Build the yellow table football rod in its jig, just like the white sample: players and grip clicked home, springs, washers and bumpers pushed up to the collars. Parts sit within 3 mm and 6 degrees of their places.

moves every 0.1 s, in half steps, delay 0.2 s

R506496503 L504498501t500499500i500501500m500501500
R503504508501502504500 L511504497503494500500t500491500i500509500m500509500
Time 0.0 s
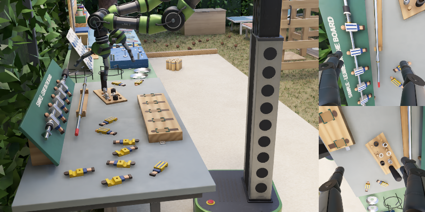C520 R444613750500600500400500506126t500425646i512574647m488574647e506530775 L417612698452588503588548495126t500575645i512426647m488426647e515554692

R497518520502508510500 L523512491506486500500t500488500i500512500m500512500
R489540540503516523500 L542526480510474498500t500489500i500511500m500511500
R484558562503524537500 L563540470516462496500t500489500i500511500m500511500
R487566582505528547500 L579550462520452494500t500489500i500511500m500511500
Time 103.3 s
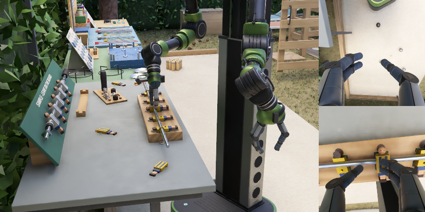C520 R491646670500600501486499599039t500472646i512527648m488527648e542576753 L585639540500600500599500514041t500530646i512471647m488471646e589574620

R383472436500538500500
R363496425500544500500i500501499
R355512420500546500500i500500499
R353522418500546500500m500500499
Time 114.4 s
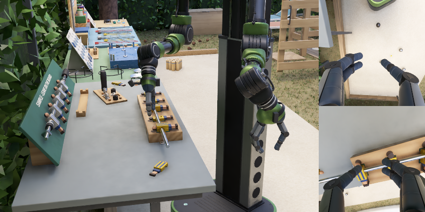C520 R485638635501600499508501600046t500468646i512531647m488530647e524578728 L585639540500600500599500514041t500530646i512471647m488471646e589574621

R428500611501534501500
R440500595503530503500
R451500575503524503500
R465500556503516503500
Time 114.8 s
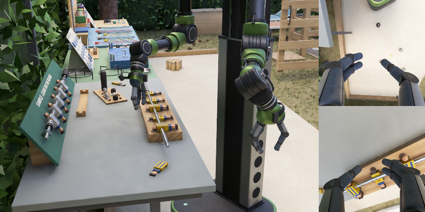C520 R472638653501600499528501596046t500468646i512531647m488531647e530578738 L585639540500600500599500514041t500530646i512471647m488471646e589574621

R475500537501512501500
R488500521
R494500511
hold
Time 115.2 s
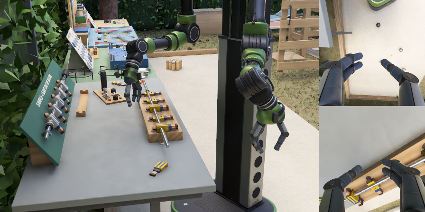C520 R466639661500600499537500593046t500468646i512531647m488531647e532578741 L585639540500600500599500514041t500530646i512471647m488471646e589574621

hold
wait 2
B500500497
B500501487
B501502472
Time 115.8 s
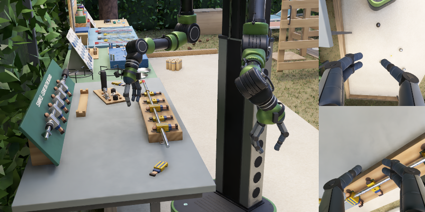C520 R466639662500600500538500592046t500468646i512531647m488531647e533578741 L585639540500600500599500513041t500530646i512471647m488471646e589574621

B501502457
B501503445
B501504436
B502504429
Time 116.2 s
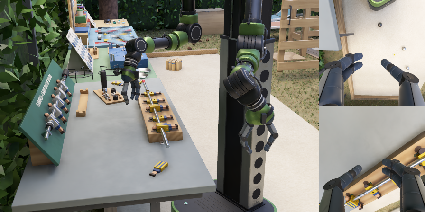C520 R463639670500600500545500589046t500468646i512531647m488531647e536578743 L573639539500600500600500506041t500530646i512471647m488471646e583574619

B502504426
B502504426
B501504430
B501503436
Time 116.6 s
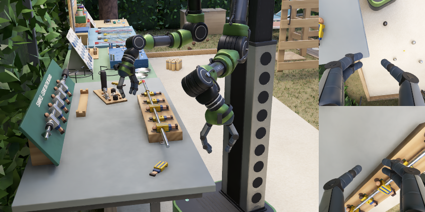C520 R459639692500600500562500578046t500468646i512531647m488531647e545578749 L540639542500600500599500486041t500530646i512471647m488471646e566574618

B501503446
L501498501499500501500 B501503458
B500502473
B500500487
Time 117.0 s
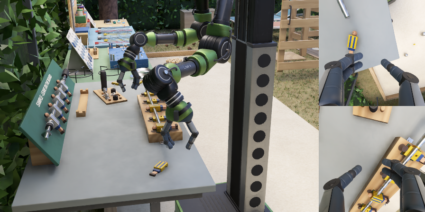C520 R459639713500600500576500565046t500468646i512531647m488531647e554578753 L511639550500600500595500468041t500530646i512471647m488471646e550574621

hold
hold
L503498503
hold
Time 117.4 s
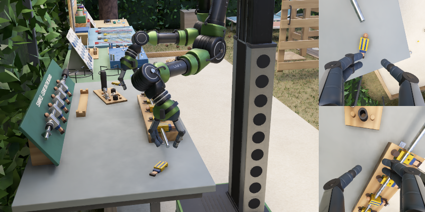C520 R460639719500600500579500561046t500468646i512531647m488531647e557578754 L503639553500600500593500463041t500530646i512471647m488471646e546574622

hold
R500500520500504500500 L501498501
R500500542501512499500
R498502582500522497500
R497504615501532496500
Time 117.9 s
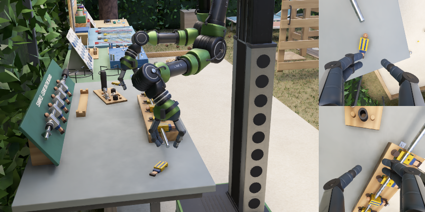C520 R460639719500600500579500561046t500468646i512531647m488531647e557578754 L503639553500600500593500463041t500530646i512471647m488471646e546574622

R496506641501538496500
R497506657503542497500
R500506665503546497500
R500506668504546499500
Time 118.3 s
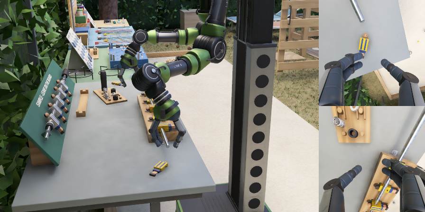C520 R459639734502600500587499549046t500468646i512531647m488531647e559578753 L503639553500600500593500463041t500530646i512471647m488471646e546574622

R503506668504546499500
R506506668504546499500
R510506670504548499500
R515504671503546500500
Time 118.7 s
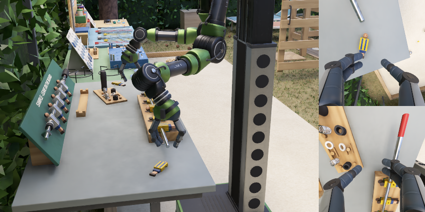C520 R459640760503600500596497526046t500468646i512531647m488531647e559578751 L503639553500600500593500463041t500530646i512471647m488471646e546574622

R519506670504546501500
R523510668503544503500
R527514667503544503500
R532518665503544503500
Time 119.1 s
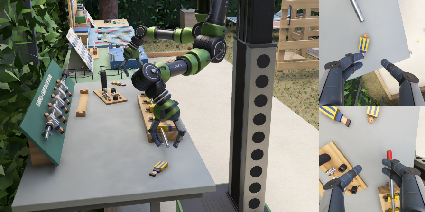C520 R460641786503600500600497501046t500468646i512531647m488531647e554578751 L503639553500600500593500463041t500530646i512471647m488471646e546574622

R533526655501542504500
R534534640501536504500
R527546604503526503500
R519552566501518501500
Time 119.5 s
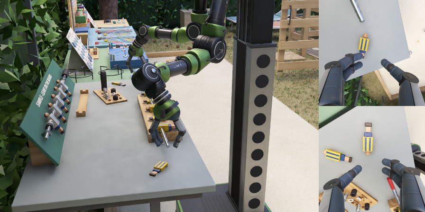C520 R464644811501600499597499478046t500468646i512531647m488531647e548578755 L503639553500600500593500463041t500530646i512471647m488471646e546574622

R510550532
R504538513
R504524504
R501510501503500500500
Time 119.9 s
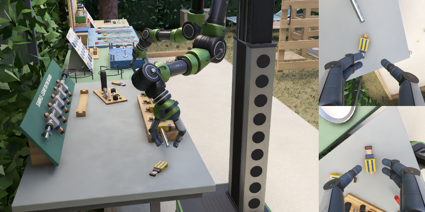C520 R467652825500600499594500466046t500468646i512531647m488531647e544578760 L503639554500600500593500463041t500530646i512471647m488471646e546574622

hold
hold
hold
R494502497
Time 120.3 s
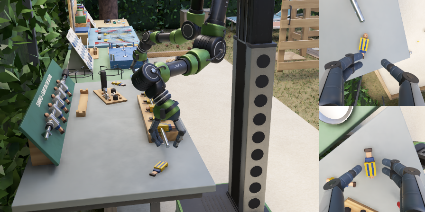C520 R468655825500600500594500466046t500468646i512531647m488531647e543578760 L503639554500600500593500463041t500530646i512471647m488471646e546574622

R486508494499498501500
R486516494
R490524496
R497532497
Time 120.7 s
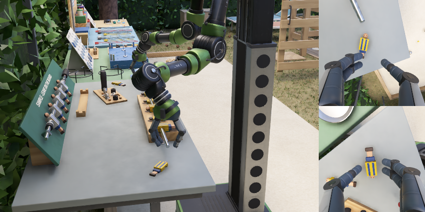C520 R467655825500600500594500466046t500468646i512531647m488531647e543578760 L503639554500600500593500463041t500530646i512471647m488471646e546574622

R501536499
R503534500
R503528500
R501518501
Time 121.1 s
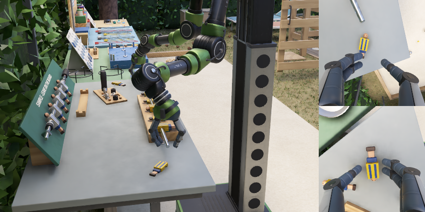C520 R465660824500600500594500467046t500468646i512531647m488531647e541578762 L503639554500600500593500463041t500530646i512471647m488471646e546574622

hold
hold
hold
hold
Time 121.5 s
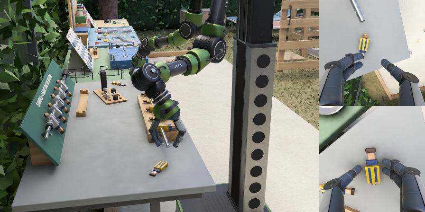C520 R465663825500600500594500466046t500468646i512531647m488531647e540577763 L503639554500600500593500463041t500530646i512471647m488471646e546574622

Rt500509500i500492500m500491500
Rt500512500i500488500m500488500
Rt500511500i500488500
Rt500504499i500497499m500496499
Rt500505498i500498499m500495498
Rt500508497i500496498m500493497
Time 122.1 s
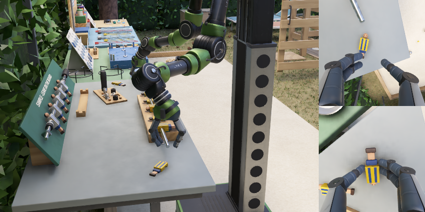C520 R465663824500600500594500466028t500477646i512522647m488523647e540577763 L503639554500600500593500463041t500530646i512471647m488471646e546574622

R501490501
R503472500t500508498i500494499m500491498
R503446491504482499500
R507424479510452493500
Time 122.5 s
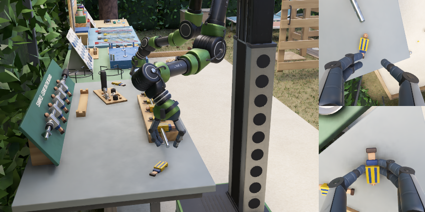C520 R465663824500600500594500467027t500478645i512521646m488523646e540577763 L503639554500600500593500463041t500530646i512471647m488471646e546574622

R509418462517420489500
R516428449520398486500
R518440442522384486500
R519452438522378486500
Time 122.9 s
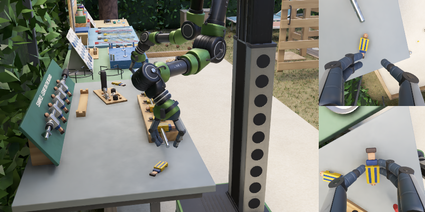C520 R466654822502600504599498485026t500478645i512520646m488522647e543578759 L503639554500600499593500463041t500530646i512471647m488471646e546574622

R519460435521376487500
R522466432520376488500
R523470430520376488500
R526474430520376488500
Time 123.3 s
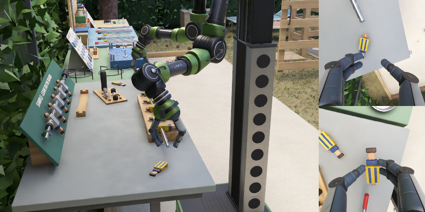C520 R469645813503598520588488546026t500478645i512520646m488522647e548578755 L503639554500600500593500463041t500530646i512471647m488471646e546574622

R526478428520376488500
R526480428520376488500
R527484426521376490500
R526486425521376490500
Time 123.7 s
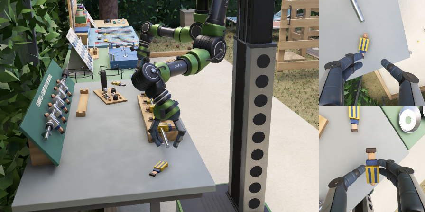C520 R472640802492595530539476589026t500478645i512520646m488522647e553578751 L503639554500600500593500463041t500530646i512471647m488471646e546574622

R526492425523376491500
R526494425523376491500
R525496426524376493500
R525498426524376493500
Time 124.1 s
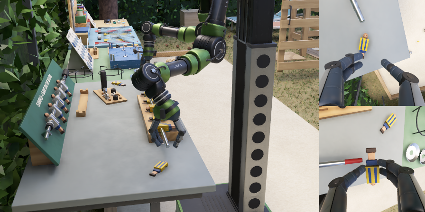C520 R475638792478592531482465592026t500478645i512520646m488522647e560578747 L503639553500600500593500463041t500530646i512471647m488471646e546574622

R525500426523378491500
R522498426523378491500
R522498426523378488500
R520496428522376486500
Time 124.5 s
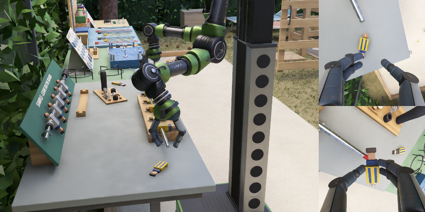C520 R479638778461590521424456548026t500478645i512520646m488522647e568577746 L503639553500600500593500463041t500530646i512471647m488471646e546574622

R518494428522376483500
R518492428521378481500
R516490426521378479500
R515490428521378476500
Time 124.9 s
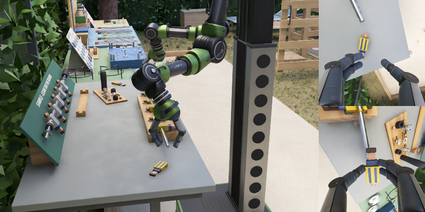C520 R482637766459591505410460484026t500478645i512520646m488522647e574575749 L503639553500600500593500463041t500530646i512471647m488471646e546574622

R513492426524380473500
R512494425525380471500
R512502425525382469500
R512512425527382467500
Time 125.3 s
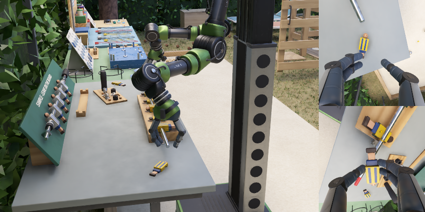C520 R484636754472596492436475427026t500478645i512520646m488522647e574575755 L503639553500600500593500463041t500530646i512471647m488471646e546574622

R511526432524396470500
R511544443520420477500
R509550462511450486500
R508546477
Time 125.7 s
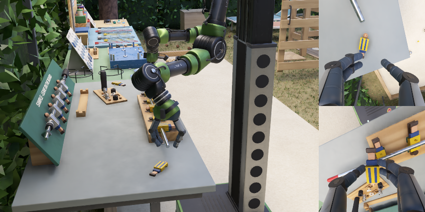C520 R486637744491599494484493402026t500478645i512520646m488522647e568577759 L503639553500600500593500463041t500530646i512471647m488471646e546574622

R506532489
R503518494
hold
hold
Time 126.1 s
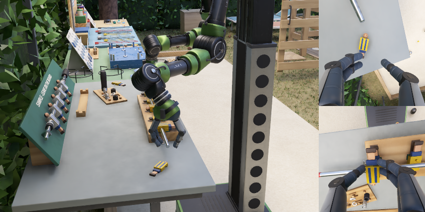C520 R487645737501600500513500401026t500478645i512520646m488522647e565577760 L503639553500600500593500463041t500530646i512471647m488471646e546574622

R501500501
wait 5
R501500504
hold
hold
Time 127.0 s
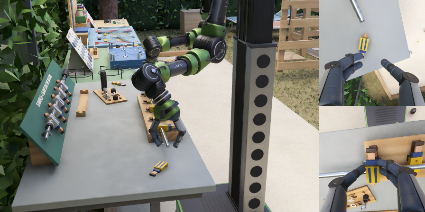C520 R487646737501600500513500401026t500478645i512520646m488522647e565577760 L503639553500600500593500463041t500530646i512471647m488471646e546574622

R501498501
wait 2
R500502494500494500500
R500506489500488500500
R500510486
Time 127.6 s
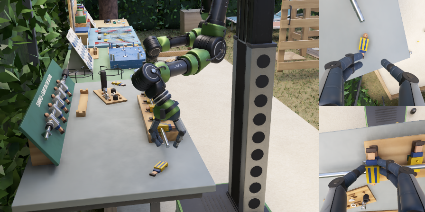C520 R487646737501600500513500401026t500478645i512520646m488522647e565577760 L503639553500600500593500463041t500530646i512471647m488471646e546574622

R501512490
R501512496
R503512500
R501512501
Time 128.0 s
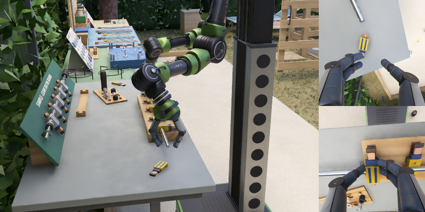C520 R487647735501600500518500402026t500478645i512520646m488522647e564577760 L503639553500600500593500463041t500530646i512471647m488471646e546574622

R501510501
hold
hold
hold
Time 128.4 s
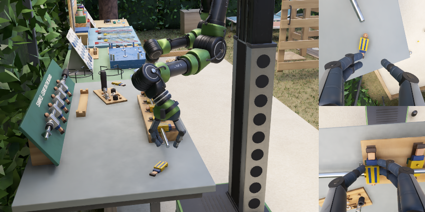C520 R487649735501600500518500402026t500478645i512520646m488522647e563577760 L503639553500600500593500463041t500530646i512471647m488471646e546574622

R501500501
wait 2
Rt500504499i500498499m500496499
Rt500501500i500499500m500499500
Rt500498500i500502500m500502500
Rt500497500i500503500m500503500
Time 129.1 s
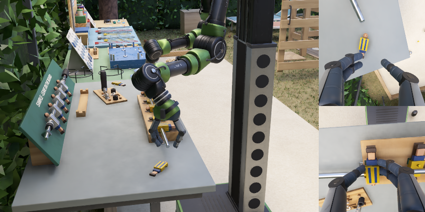C520 R487649735501600500518500402027t500478645i512521646m488523647e563577760 L503639553500600500593500463041t500530646i512471647m488471646e546574622

Rt500496500i500504500m500504500
Ri500504500
Rt500497500i500503500
Ri500502500
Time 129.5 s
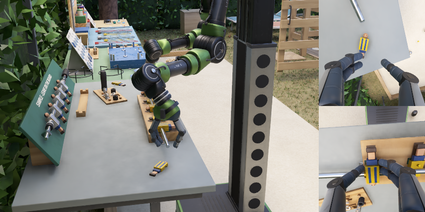C520 R487649735501600500518500402033t500475646i512523647m488525647e563577760 L503639553500600500593500463041t500530646i512471647m488471646e546574622

R501494501
R501484501i500501500
R496476507
R489472517501502501500
R479476527501504501500
